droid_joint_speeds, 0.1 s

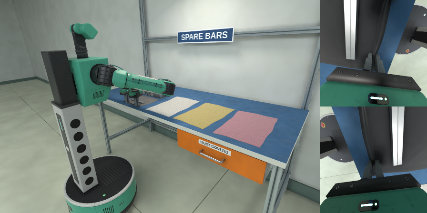R joints 69 32 -88 124 70 -92 4, 407 -73 813, 0 0 -100, 100 -4 0, 11. L joints 67 31 -85 123 69 -94 -2, 414 70 813, -1 0 -100, -100 3 1, 11. Torso joints 581. Base. Camera -477 -1220 1332, 67 65 -36, 68 -73 -5

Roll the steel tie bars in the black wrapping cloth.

[0.00, 0.00, 0.00, -0.03, 0.01, 0.01, -0.03, 0.93, 0.02, 0.00, 0.02, 0.00, 0.02, -0.01, -0.01, 0.93, 0.000, 0.000, 0.000, 0.00]
